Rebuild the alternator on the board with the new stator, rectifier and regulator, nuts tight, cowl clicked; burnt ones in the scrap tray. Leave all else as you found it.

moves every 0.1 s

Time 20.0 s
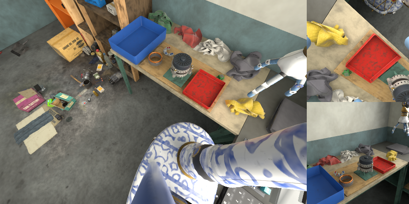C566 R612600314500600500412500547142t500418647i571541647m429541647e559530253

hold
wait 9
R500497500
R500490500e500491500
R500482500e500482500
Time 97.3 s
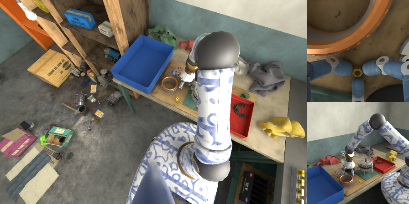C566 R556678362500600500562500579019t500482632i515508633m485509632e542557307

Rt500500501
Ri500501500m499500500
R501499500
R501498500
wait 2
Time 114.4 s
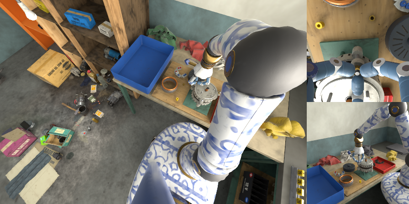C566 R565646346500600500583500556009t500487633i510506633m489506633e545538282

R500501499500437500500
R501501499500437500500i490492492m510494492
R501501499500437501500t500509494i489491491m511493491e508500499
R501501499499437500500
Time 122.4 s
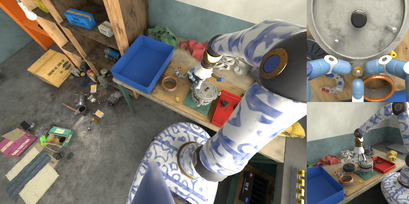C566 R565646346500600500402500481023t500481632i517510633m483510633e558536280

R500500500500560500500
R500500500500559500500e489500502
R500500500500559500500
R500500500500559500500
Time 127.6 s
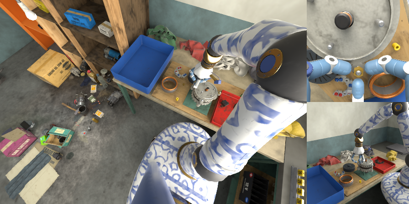C566 R565646346500600501400500503023t500481632i517510633m483510633e557536280

R500500500500558500500
R500500500500559500500
R500500500500559500500
R500500500500558501500
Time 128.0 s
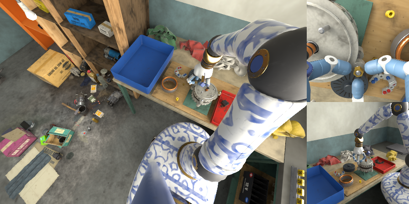C566 R565646346500600501437499577023t500481632i517510633m483510633e553536280

R500499500500558501500
R500499500499558500500
R500500500499558500500t500501500i499500500m501499499
R500500500500558500500t500505500i496498500m505497499
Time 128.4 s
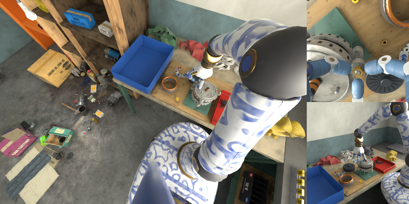C566 R565646346500600500516500599022t500482632i516510633m483510633e550537281

R501500500500558500500e488501502
R500500499500558500500t500504500i496497500m504498500
R500500500500557500500t500504500i496497500m504498500
R501500500500524500500i496497500m504498500
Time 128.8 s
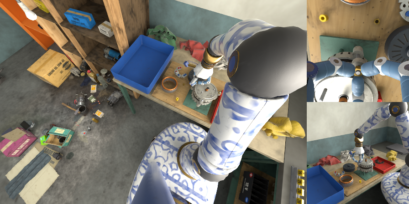C566 R565646346499600500582500557010t500487632i512506633m489507632e546537282

R500500500500478500500t500499500i498499500m504498500
R500500500500449500500t500500499i499500499m501500500
R500500500500441500500t500503499i496498497m503498498
R500500500500440500500t500504498i495496496m504498496
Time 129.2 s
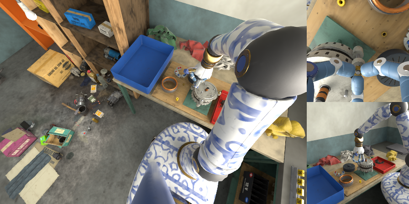C566 R565646346500600500525500597009t500487632i511507633m490506633e549537281

R500500500500441500500
R500500500500441500500m504498497
R500500500500441500500i495496496
R500500500500440500500t500503498i494496495m505497496
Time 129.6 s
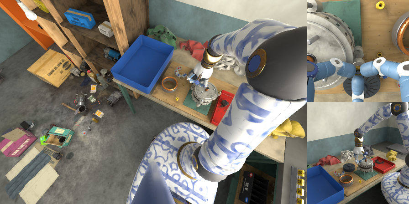C566 R565646346500600500443500582008t500488632i511506633m490506632e553537281

R500500500500440500500e505500499
R500500499500441500500t500504498i493495495m506496496
R500500499500441500500
R500500500500441500500
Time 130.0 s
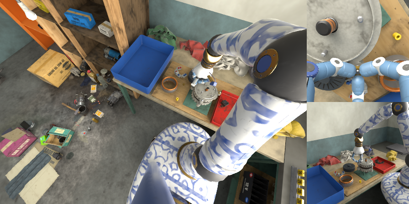C566 R565645346500600500400500509008t500488632i511505632m490506632e555536280

R500501500500441500500
R500501500500440500500
R500501500500441501500
R500500500500458501500
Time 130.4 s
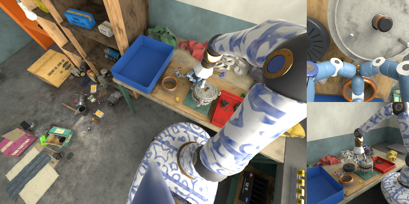C566 R565645346499600500427500432008t500488632i511505632m490506632e559536280

R501498500500481500500i493497496
R500494500
R500490500t500503498i495498497m505497496
R500491500i495499497
